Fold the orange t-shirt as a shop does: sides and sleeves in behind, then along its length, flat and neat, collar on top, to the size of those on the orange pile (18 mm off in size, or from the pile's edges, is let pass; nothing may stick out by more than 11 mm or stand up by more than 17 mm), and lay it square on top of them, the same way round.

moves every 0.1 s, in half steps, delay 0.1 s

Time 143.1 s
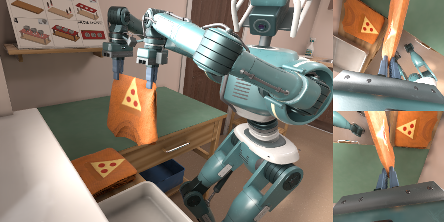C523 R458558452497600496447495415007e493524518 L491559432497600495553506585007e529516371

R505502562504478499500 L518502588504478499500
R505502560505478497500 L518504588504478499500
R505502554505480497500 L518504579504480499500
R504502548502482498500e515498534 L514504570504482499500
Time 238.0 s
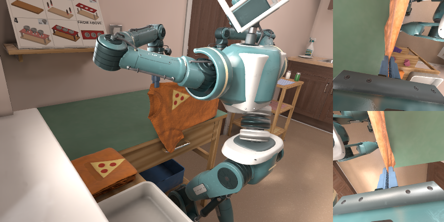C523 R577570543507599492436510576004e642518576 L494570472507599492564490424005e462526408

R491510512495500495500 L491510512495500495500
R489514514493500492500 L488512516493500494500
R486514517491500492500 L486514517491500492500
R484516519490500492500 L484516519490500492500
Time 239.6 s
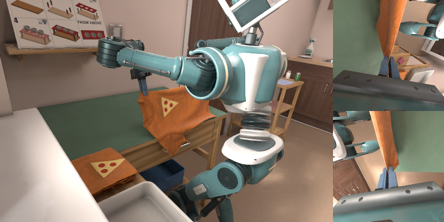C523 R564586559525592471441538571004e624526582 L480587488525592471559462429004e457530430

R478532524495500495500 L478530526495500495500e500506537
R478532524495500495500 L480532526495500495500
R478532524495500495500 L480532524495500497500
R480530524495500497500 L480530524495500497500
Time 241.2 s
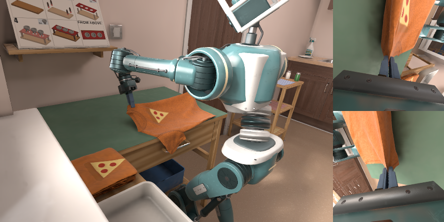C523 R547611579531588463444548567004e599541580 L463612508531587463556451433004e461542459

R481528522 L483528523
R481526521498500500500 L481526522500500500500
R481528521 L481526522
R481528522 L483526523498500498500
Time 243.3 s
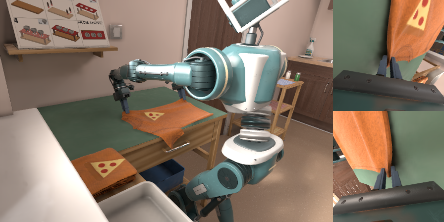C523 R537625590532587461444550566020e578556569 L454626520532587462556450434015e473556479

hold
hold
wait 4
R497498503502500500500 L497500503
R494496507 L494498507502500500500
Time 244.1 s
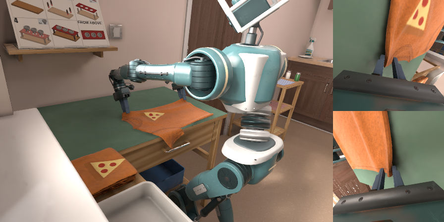C523 R537625590532587461444550566022e578556569 L454626520532587462556450434022e473556479

R492494510503500503500 L492496510503500503500
R492494510505500505500 L489492512505500505500
R491490512507500506500 L491488512507500506500
R491484514509500506500 L489484512509500506500
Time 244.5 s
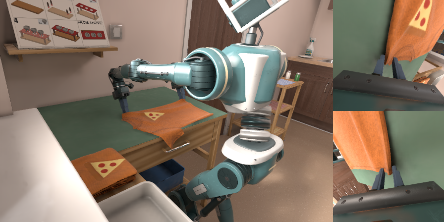C523 R536624592530589464443546568022e577556569 L452625522530588464557453432022e474556481

R492480510509500506500 L490482510509500508500
R494480509509500508500 L492480507509498508500
R497476505510500508500 L497478503510500508500
R500472500512500509500 L500474500510500508500
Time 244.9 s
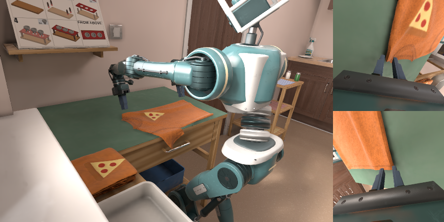C523 R534620594525592470441539570022e581551572 L450621524525592470560461430022e471551477

R503462495512500511500e551452529 L503462495512500511500e467454452
R508456493514500511500e554448526 L506454491514500511500
R513450488514500511500e557446522 L511452486514500511500
R514452484514500513500 L514454484514500511500
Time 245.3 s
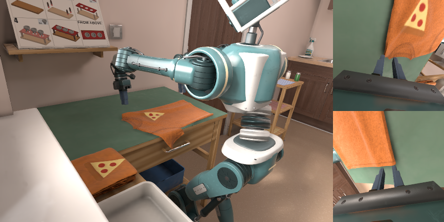C523 R535612593518596480438527574022e591542577 L451612523518596479562473426022e464542466

R516462483514500513500 L514464483514500513500
R516472481514500511500 L514472481514500511500
R517486479509500508500 L517488477510500508500
R519496478505500505500 L519496478507500506500
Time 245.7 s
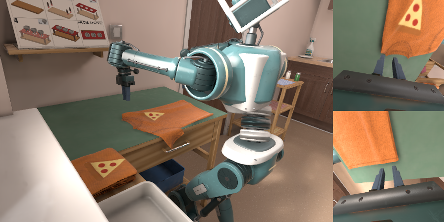C523 R538604589509599490436514576022e604533581 L455605519509599489564486424022e460535454

R522500474503500503500 L523502476503500503500
R525502471503500503500 L525500471503500503500e495488468
R529500469503500503500 L528500467503500503500
R532500466503500503500 L530500464503500503500
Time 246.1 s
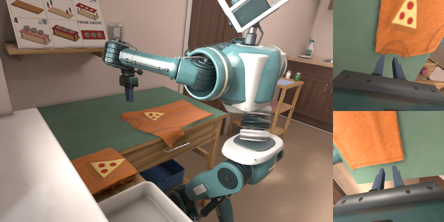C523 R543604583506600493436510576022e611531582 L460605513506600493564490424022e458534445

R535500462503500503500 L533502462503500503500
R535500459503500503500e539488500 L535500459503500503500
R538500455503500503500e541486499 L539500453503500503500
R541500452503500503500 L541500452503500503500
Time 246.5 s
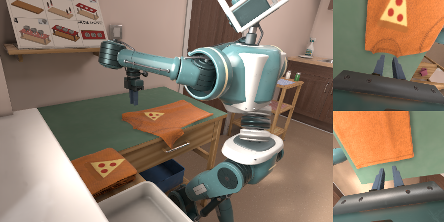C523 R551604575504600496436506576022e619530582 L467605505504600495564494424022e457533436

R543500450503500503500 L542500450503500503500
R546500448503500503500 L544500448503500503500
R543500454503500503500 L541500452503500503500
R535500459 L535500459503500503500
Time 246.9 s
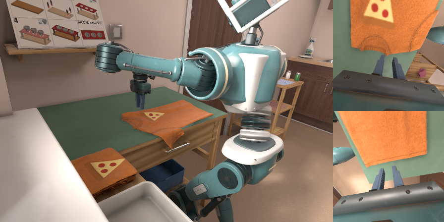C523 R560604564501600499436502577022e628529582 L476605494502600499565498424022e457533425

R527502469502500500500 L525502469502500502500e504494472
R519502478502500500500 L519502478e503498486
R511500488 Le501500494
L503500497
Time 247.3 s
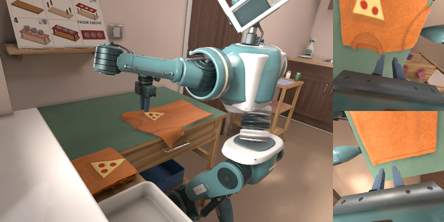C523 R565604558500600500436500577022e633529581 L482605488500600500565500424022e458534419

hold
hold
R500506500500500500528 L502506498500500500528
R500514500e496498501 L502514498
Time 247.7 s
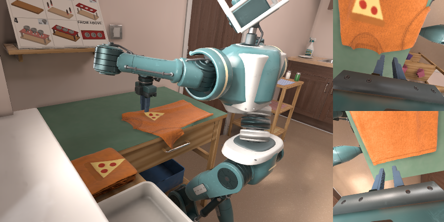C523 R565604558500600500436500577022e633529581 L482605488500600500565500424023e458534419

R500522498 L504522499
R500526498 L504528499
R500536498500498500500 L507536497
R498540498 L509540498
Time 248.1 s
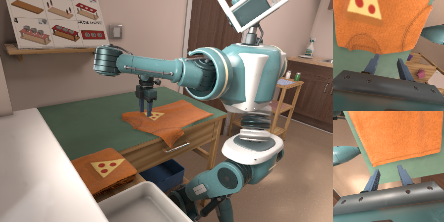C523 R566609558500600500436500577050e632530582 L483610487501600500565499424050e458535419

R500544498 L509544498
R500544498 L509544498502498500500
R500544498 L509544498
R498542498 L509542498
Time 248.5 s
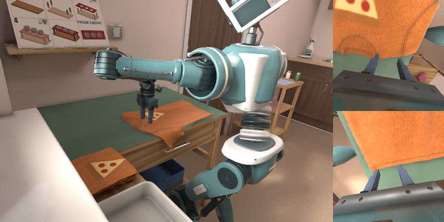C523 R565618557500600500435500576050e630534582 L485619487500600500565500424050e457538421

R500538498500498500500 L507538497500500502500
R500530498 L506530499
R500522498e490508500 L504522499
R500516500e494502501 L502516498e499502506
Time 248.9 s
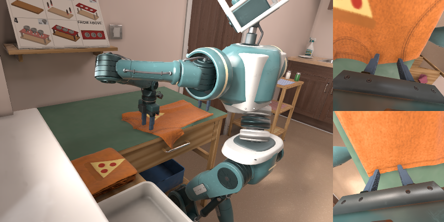C523 R565626557500600500434500575050e627538583 L486627486500600500565500424050e457542424

R500508500 L502508498e500496508
hold
hold
hold
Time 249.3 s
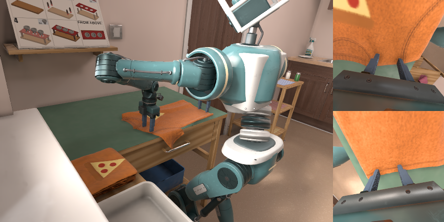C523 R565627557500600500434500575050e626539583 L486628486500600500565500424050e456542425

R500502498 L498502500
R500506498 L498506502
R500508498 L498508502
R500506500 L500506502500500498500
hold
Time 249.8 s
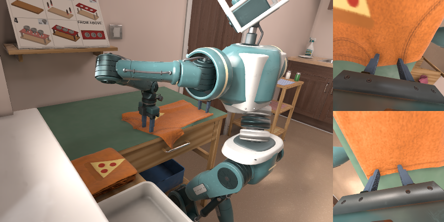C523 R566628556500600500434500575050e626539583 L486629486500600500565500424050e456542425

L500502500
hold
hold
R498502500
L500502500
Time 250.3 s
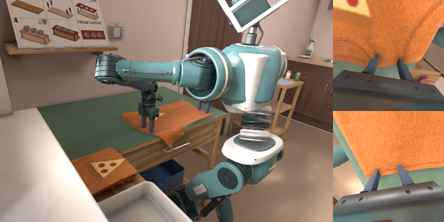C523 R566629556500600500434500575050e626540583 L486630486501600500565500424050e456543425

R500504500 L500504500
R500506500 L500506500
R500506500 L500506500
R500506500
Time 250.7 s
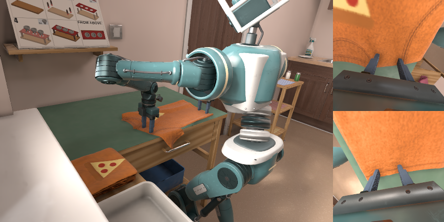C523 R565630556500600500434500575050e626540583 L486630486500600500565500424051e456543425

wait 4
R500506500500500502490 L500506500500498500490
R500506500500500502490 L500506500500498500490
R500506500500500500490 L500504500500500500490
hold
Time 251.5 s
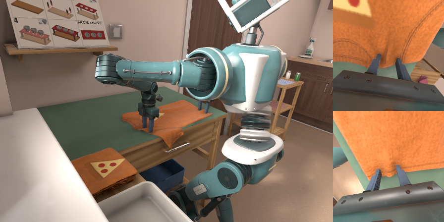C523 R565630556499600500434500575040e626540583 L486630486501600501566500425041e456543425

R500504500 L500506500498500500497
R502504500500500500497
hold
R500506500
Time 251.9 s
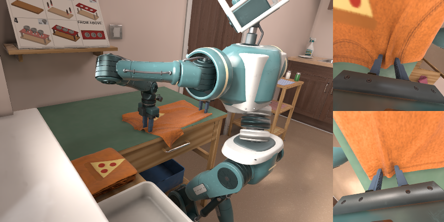C523 R565630556500600500434500575034e626540583 L486630487501600500566500425033e456543426

hold
hold
L500504498500500500503
hold
L500506500500500500497
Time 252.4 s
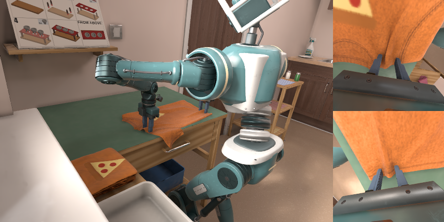C523 R565630556500600500434500575034e626540583 L486630486501600500566500425036e456543425

hold
hold
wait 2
R500506500500500500490 L500504498500500500490
R500506500500500500490 L500506498500500500490
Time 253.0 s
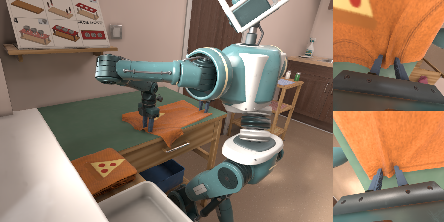C523 R565630556500600500434500575034e626540583 L486630487501600500566500425033e456543425

R500504500500500500490 L500506500500500500496
R502506500500500500496
L498506500498500500497
hold
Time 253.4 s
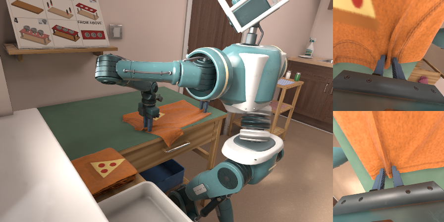C523 R565630556500600500434500575021e626540583 L486630486500600501566500425021e456543425

hold
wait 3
L500506498500500500503
hold
L500506498500502500497
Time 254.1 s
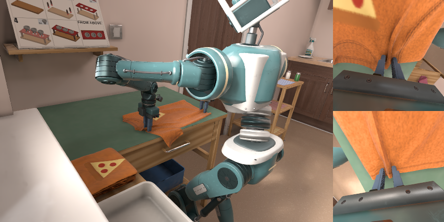C523 R565630556500600500434499575021e626540583 L486630487501600501566500425021e456543425

hold
L500506498498500502500
hold
hold
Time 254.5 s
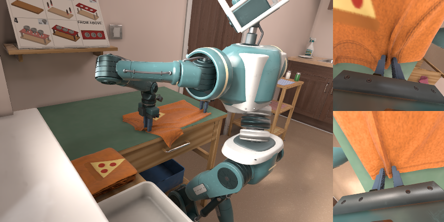C523 R565630556500600500434499575021e626540583 L486630486500600501566500424018e456543425

hold
R502506502500500500490 L500506500500500500491
R502506502500500500490 L500506500500500500491
R500506500500500500491 L500506498498500500492
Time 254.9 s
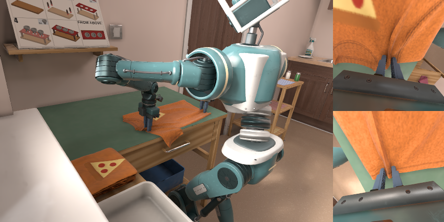C523 R565630556499600500434499575014e626540583 L486630487500600501566501425011e456543426

R500506500498500500495 L500506498498500498495
R500506500498500500495
R500506500500500500495 L498506498500500500500
hold
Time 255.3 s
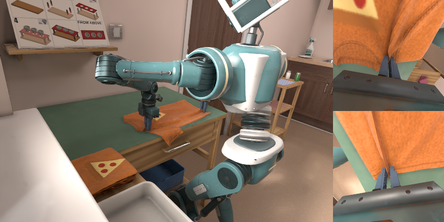C523 R565630556500600500434500575010e626540583 L486630487501600500566500425005e456543425

hold
L500506498498500500490
hold
hold
hold
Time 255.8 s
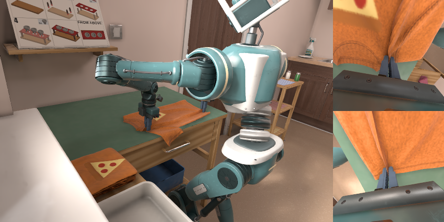C523 R565630556499600500434499575004e626540583 L486630487500600500566500425004e456543425

hold
hold
hold
hold
hold
hold
hold
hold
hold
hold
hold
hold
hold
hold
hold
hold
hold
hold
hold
R502504500
hold
R500506500
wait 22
R502502500 L498502498
R502494500 L498496498500500500500
R502486500 L498486500502500502500
R500476502502500500500 L498476502
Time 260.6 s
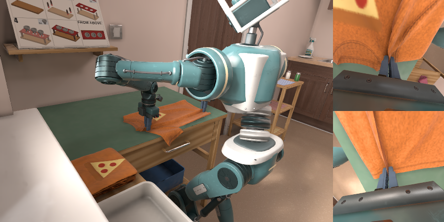C523 R565629556500600500434500575004e626540583 L486629486500600500566500425004e456543425

R499468506503502503500 L497468503502502502500
R496464507 L495464503502502502500
R496462507502500502500 L493462505502500502500
R494462509504500501500 L490460508502500502500
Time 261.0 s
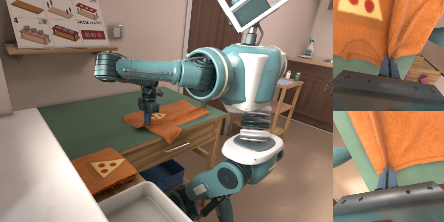C523 R565622557498600502435498576004e629537583 L485622487498600502565503424004e457541423

R492462510504500501500 L492460509503500503500
R492462510 L490460510
R491462512502500502500 L490462510502500502500
R491462514503500503500e507476495 L489462512502500502500
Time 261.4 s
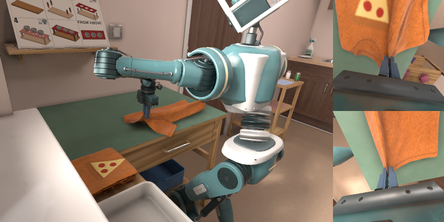C523 R563614559497600504435496576004e630534582 L483614489497600504565505425004e457538421

R490462516505500503500 L489460514505502505500e503480497
R488462516507500506500 L485460513507502506500
R484458519509500508500 L482458519509500506500
R481458522509500508500 L479458522509500508500
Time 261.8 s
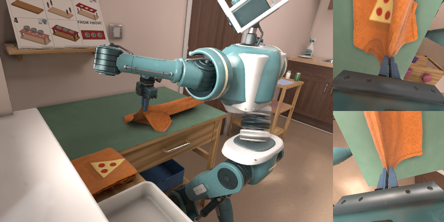C523 R561605563493599508435490575004e632529581 L480605492493599508565510424004e458534420

R478458526509500506500 L476456526509500508500
R477460530509500506500 L475458529509500508500
R475462529509500508500 L473460531509500508500
R473464531509500508500 L473464531509500508500
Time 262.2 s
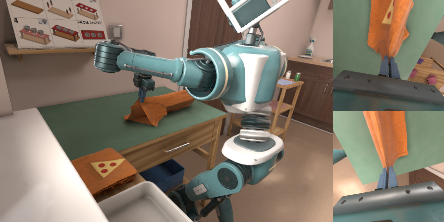C523 R556597569488598514436482574004e633526581 L475596498488598514564518425004e458532420

R473470531510500508500 L473470531510500508500
R475476529510500508500 L473474531510500508500
R476480528509500508500 L473478529509500508500
R475482529509500508500 L475480529509500508500e500486508
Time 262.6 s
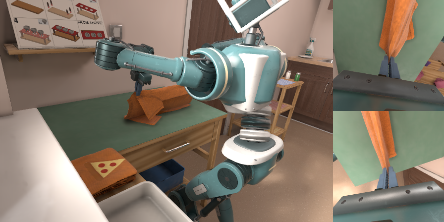C523 R551591575483596521437473573004e632524580 L469590504483596520563527427004e458530421

R475482529509500508500 L475482531510500508500
R475484529510500508500 L475482529510500510500
R475486529510500508500 L473486529509500508500
R475488529509500508500e490492498 L473486531509500508500
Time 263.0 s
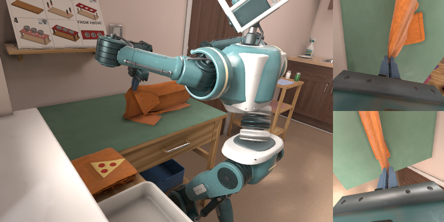C523 R545587581477594527439465571004e631523580 L464586511477594527561535429004e458528424

R475488529509500508500 L473488531509500508500
R475490529509500506500 L475490531510500508500
R476492526509500506500 L478494528509500508500
R479496522507500506500 L481496522507500506500
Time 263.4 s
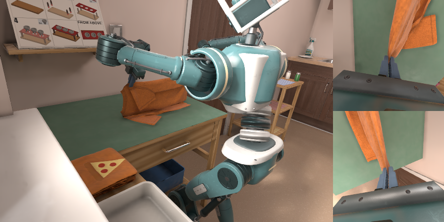C523 R540585587473591532441458568004e628522580 L458584517472590532559543432004e458528426

R486498517505500505500 L484498517505500505500
R491500512503500503500 L489498512
L495500505502500502500
L498500502502500500500
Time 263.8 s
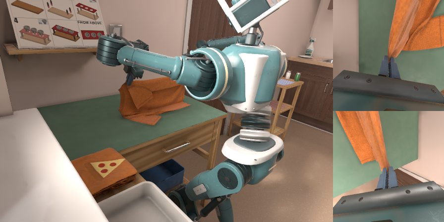C523 R537584591470589535442454567004e627523580 L456584521469589535558546433004e458528428

R500500500
hold
hold
hold
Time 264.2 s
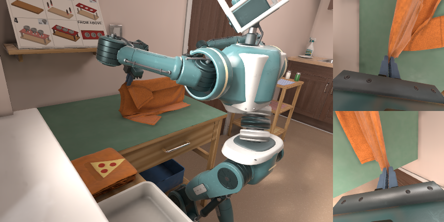C523 R537584591470589535442454567004e627523580 L455584521469588535558547433004e458528428

hold
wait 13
R500500498 L502500498
R503502497502500502500 L503502495
R505504495 L506506493502500502500
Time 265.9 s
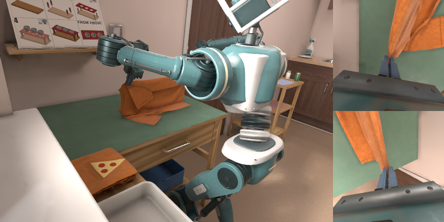C523 R537585590470589535442454567004e627523580 L456584520469588535558547433004e458528428

R508508493502500502500 L508508490503500503500
R509512488503500503500 L511512488503500503500
R512516484503500503500 L512516484503500503500
R514518484503500503500 L514520483503500503500
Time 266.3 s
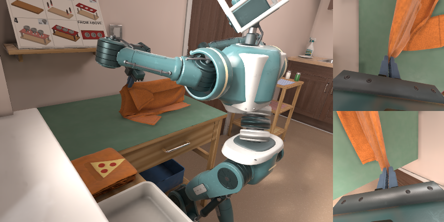C523 R539587588468587537443451566004e628524581 L458586518468587537557549434004e458529426

R516520485503500503500 L516520481503500503500e501502484
R516522483503500503500 L517522479
R517524479 L517524477502500502500
R519528478 L520532476502500500500
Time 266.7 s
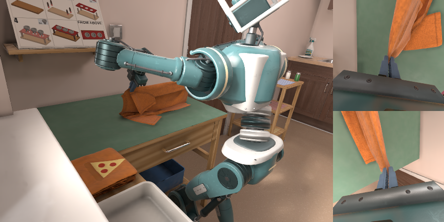C523 R542591585466586539444448565004e631526581 L461590514466586539556551435004e458531422

R522532476 L522534476
R524538474e508512502 L524538474
R524542472e506510501 L524540472
R524542472e505518503 L523542470
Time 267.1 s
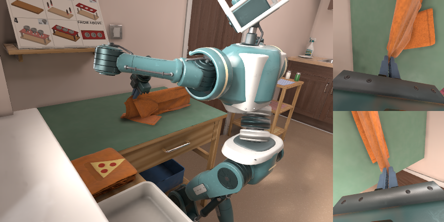C523 R547598579466586539444448565004e633529581 L466598508467586539556552435004e458534419

R524540472e505522503 L522542472
R524538474e503518503 L522540474
R522538474 L522540476
R520534476498500500500 L522536476498500500500
